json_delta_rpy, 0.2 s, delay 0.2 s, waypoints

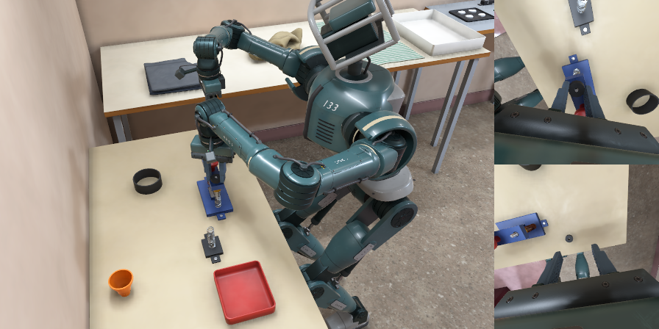R 405 -176 987, -1 0 -100, 0 -100 0, 55. L 454 71 929, 0 0 -100, 87 -49 0, 28. Base. Camera 613 945 1691, -21 -74 -63, -96 28 -1

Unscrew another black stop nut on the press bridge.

{"right": {"position": {"x": -0.2, "y": -0.2, "z": -0.1}, "rotation": {"roll": 0.0, "pitch": 0.0, "yaw": 0.7}}, "left": {"position": {"x": -0.1, "y": 0.0, "z": 2.1}, "rotation": {"roll": 0.1, "pitch": 0.0, "yaw": 52.3}, "grip": 0.18}, "base": {"forward": 0.7, "left": -0.5, "turn_left": 0.0}}
